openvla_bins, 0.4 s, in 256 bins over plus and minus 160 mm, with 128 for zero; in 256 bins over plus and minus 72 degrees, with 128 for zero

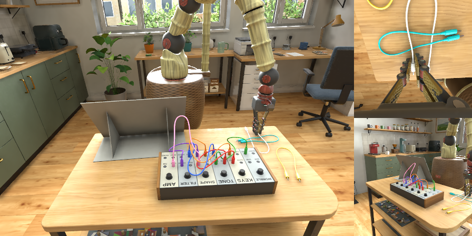R 410 61 1017, 2 88 48, -100 3 -1, 10. Base. Camera 576, -4 -88 -48

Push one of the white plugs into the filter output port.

124 99 91 128 136 132 14 128 128 128
